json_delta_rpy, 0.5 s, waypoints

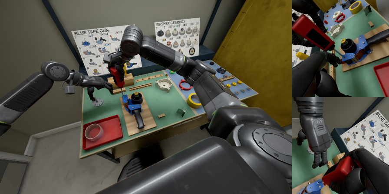R 497 -52 237, -2 2 -100, 85 53 -1, 34, tips 21 21 124, 23 72 125, 3 69 125, -10 43 56, -22 42 51. L 479 59 157, 0 0 -100, -20 98 0, 84, tips 15 3 124, 23 -96 125, 6 -97 125, -10 -40 66, -22 -39 59. Base. Head -22 51. Camera 66 -29 578, 58 -24 -78, -38 -93 0

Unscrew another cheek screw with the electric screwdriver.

{"right": {"position": {"x": 0.1, "y": -1.3, "z": 12.0}, "rotation": {"roll": -0.3, "pitch": 0.3, "yaw": 0.0}, "grip": 0.21, "thumb": {"thumb_x": 1.7, "thumb_y": 50.0, "thumb_z": -24.0}, "index": {"index_x": -2.1, "index_y": -27.0, "index_z": -9.2}, "middle": {"middle_x": 1.5, "middle_y": -23.1, "middle_z": -10.1}, "ring": {"ring_x": -0.2, "ring_y": 0.2, "ring_z": -0.3}, "little": {"little_x": 0.4, "little_y": 0.0, "little_z": 0.1}}, "left": {"position": {"x": 1.0, "y": -0.1, "z": -0.6}, "grip": 0.87, "middle": {"middle_x": 0.0, "middle_y": 0.6, "middle_z": 0.0}, "ring": {"ring_x": -0.1, "ring_y": -0.2, "ring_z": -0.4}, "little": {"little_x": 0.3, "little_y": 0.0, "little_z": 0.0}}, "base": {"forward": 0.0, "left": 0.1, "turn_left": 0.0}}
